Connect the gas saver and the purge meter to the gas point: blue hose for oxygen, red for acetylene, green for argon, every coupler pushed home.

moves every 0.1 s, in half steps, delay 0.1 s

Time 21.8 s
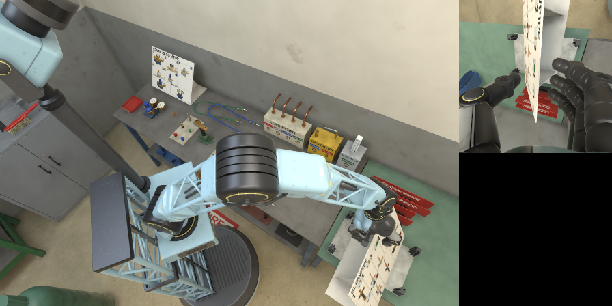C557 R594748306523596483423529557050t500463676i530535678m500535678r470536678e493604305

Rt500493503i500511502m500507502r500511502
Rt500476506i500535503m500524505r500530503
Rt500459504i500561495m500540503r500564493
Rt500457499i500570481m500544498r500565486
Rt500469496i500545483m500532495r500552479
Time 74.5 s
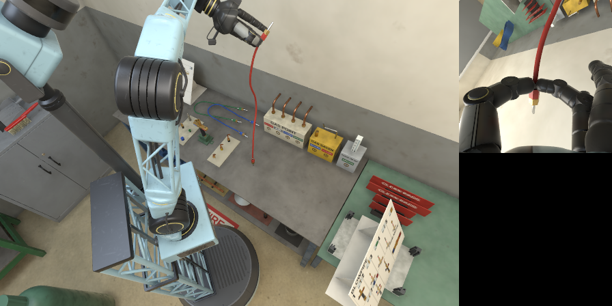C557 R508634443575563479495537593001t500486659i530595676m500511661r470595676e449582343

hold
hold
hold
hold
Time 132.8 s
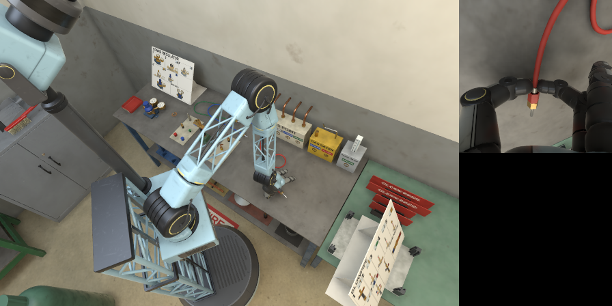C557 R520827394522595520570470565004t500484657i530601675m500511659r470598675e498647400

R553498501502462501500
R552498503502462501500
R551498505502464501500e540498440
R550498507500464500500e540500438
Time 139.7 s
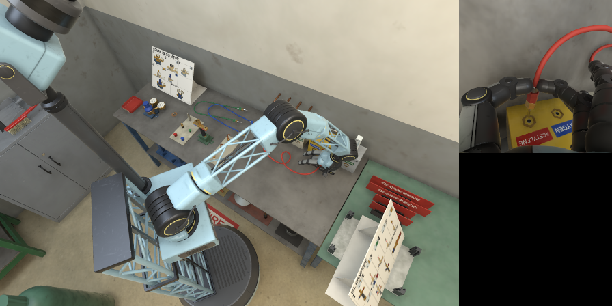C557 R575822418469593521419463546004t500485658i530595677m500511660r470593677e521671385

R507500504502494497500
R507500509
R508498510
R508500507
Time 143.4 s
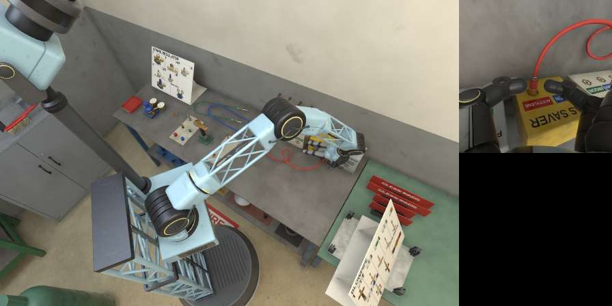C557 R584809421474593527422463551026t500475658i530624658m500523660r470622659e520665384

Rr500504496
hold
hold
R492488490502510501500r500504496
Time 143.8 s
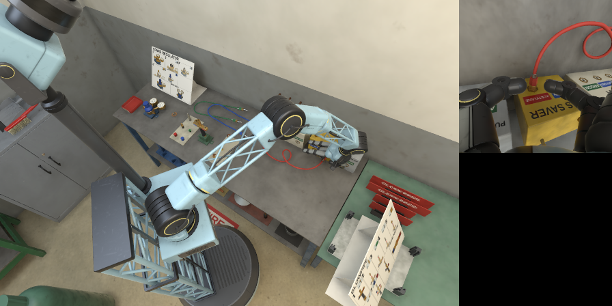C557 R584808421473593526422463551026t500474658i530624657m500523660r470622659e519664384

R484478481505520503500
R472468474507528504500
R462466470506532506500
R454464472506536506500e483428462
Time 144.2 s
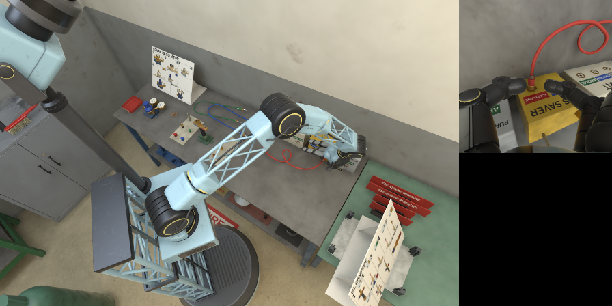C557 R581804418476591533430460559026t500474658i530624657m500523660r470622660e518657380

R447466475505536508500
R442468477505536508500
R436470483505536508500
R428470487502536508500
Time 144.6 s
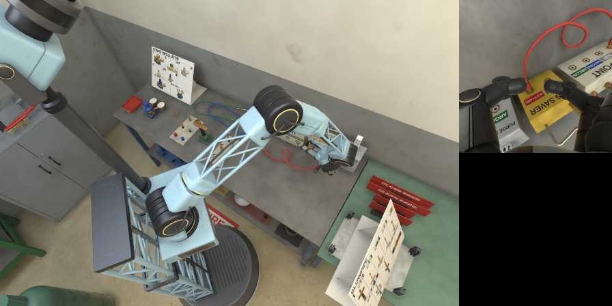C557 R570796413482589542451455574026t500474658i530624657m500523660r470622660e513641373

R424472491499536509500
R417474499499536509500
R411476505498536508500e453442488
R404478512494534506500e449442495
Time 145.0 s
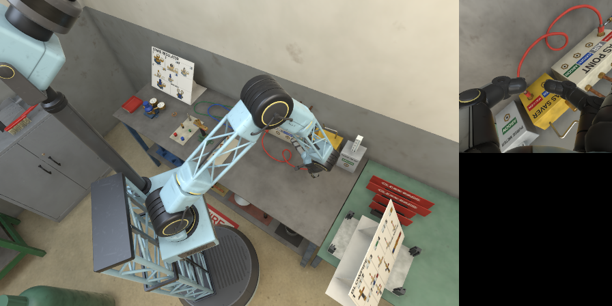C557 R554790411490588547476452584026t500474658i530624657m500523660r470622660e505628370

R397480520491534507500
R395482531491532507500
R396486538491528504500
R399488544489524503500
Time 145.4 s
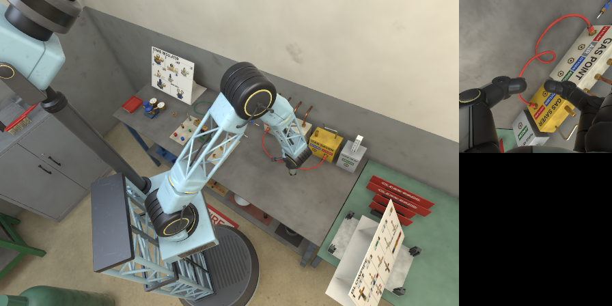C557 R533786416498590544501456590026t500474658i530624657m500524660r470622660e493616370

R402490551487520502500
R407494558488518500500
R410498565489518498500
R413502567488516497500e437494555
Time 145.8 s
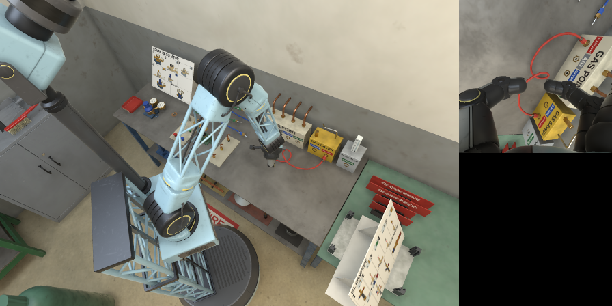C557 R510784428505593535519464592026t500474658i530624657m500524660r470622660e476609380

R418504570489516496500e437498555
R428506569490516497500
R432508571492516498500
R434508575494516499500
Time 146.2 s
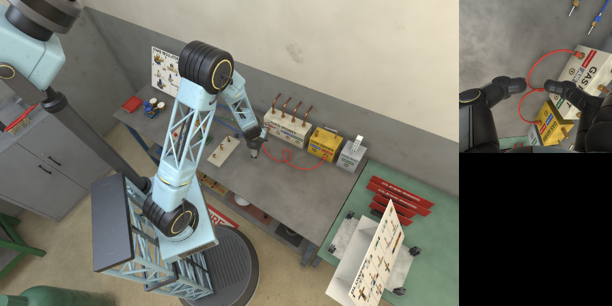C557 R496785441510595528528470591026t500474658i530624657m500524660r470622660e467609389

R442512577495518497500
R445516579494520499500
R446520589496524500500e438534565
R451526594495528501500e444542567
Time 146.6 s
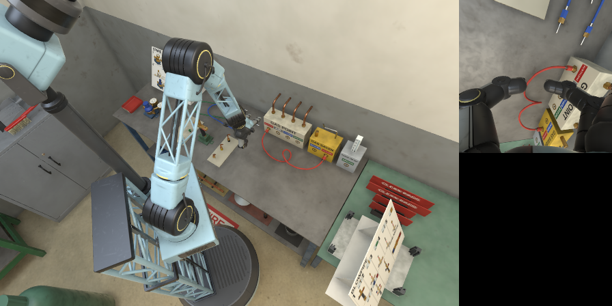C557 R483788457514597521540475588026t500474658i530624657m500524660r470622660e453613403

R455532594496532502500e459550564
R461536593497534505500e478556559
R471542587496534507500e492562556
R478548580497534510500
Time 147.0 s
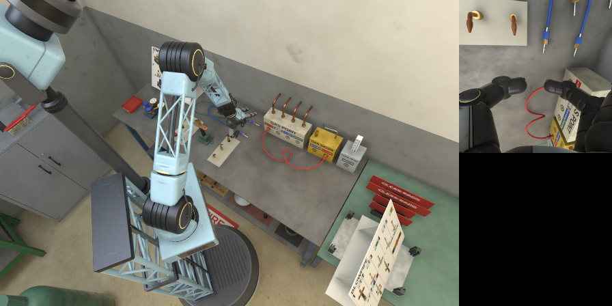C557 R472796480516598513563480575026t500474658i530625657m500524660r470622660e445627419

R484554570497534510500
R490554559496534511500
R493552547497530512500
R498548534498526511500
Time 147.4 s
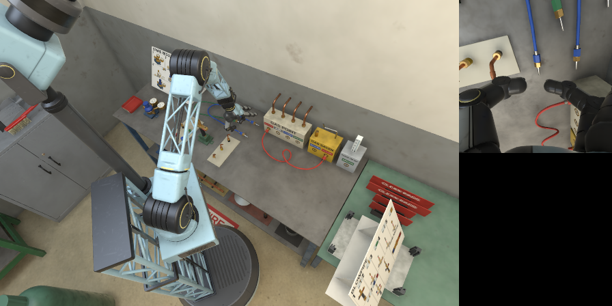C557 R469806493511599506580487559026t500474658i530624657m500524660r470622660e447639427

R501540522498522508500
R499530513498516508500
R501516505
hold
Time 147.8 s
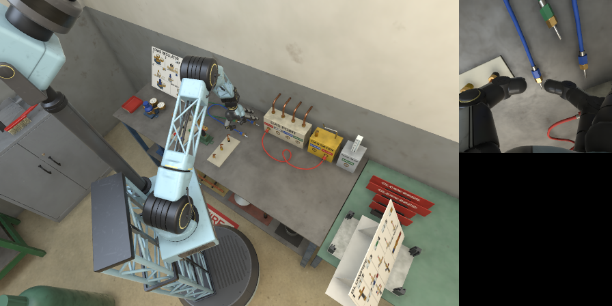C557 R468816499504600501590495544026t500474658i530624657m500524660r470622660e452651432

hold
hold
R500526500
R503552499500498500500
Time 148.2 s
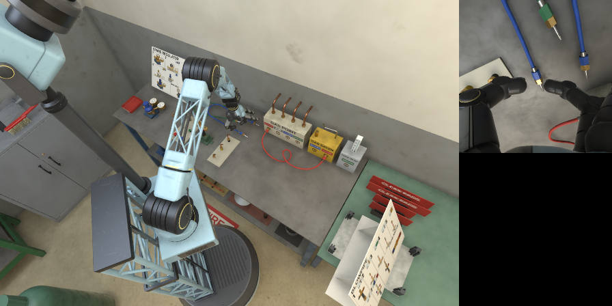C557 R469816499504600502590495544026t500474658i530625657m500524660r470622660e453652433

R503566499500496500500
R503562502
R503550499
R503538499
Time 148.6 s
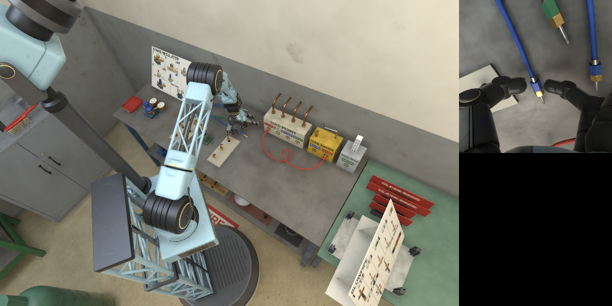C557 R469828499504600502589495546026t500474658i530625657m500524660r470622660e454661436

R502520501
R500506500
Rt500502501m500496500r500503497
Rt500504501m500495500
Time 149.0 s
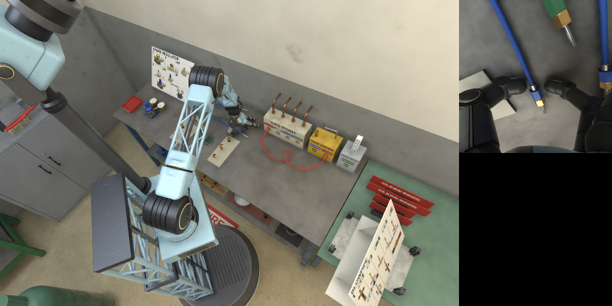C557 R469833499504600502589495546026t500475657i530625657m500524660r470622659e454665437

Rm500495500
Rm500495500
Rt500502501m500495500
Rt500502501m500495500
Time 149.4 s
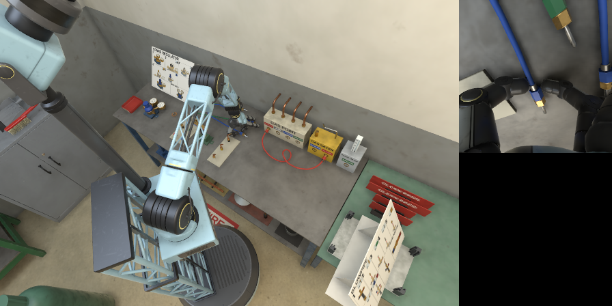C557 R469833499504600502589495546016t500478657i530625657m500517660r470621660e454665437

Rt500499501m500501500
Rt500506497i500497503m500488493r500502498
Rt500514493i500493506m500476485r500498501
Rt500520489i500493506m500468477r500495504
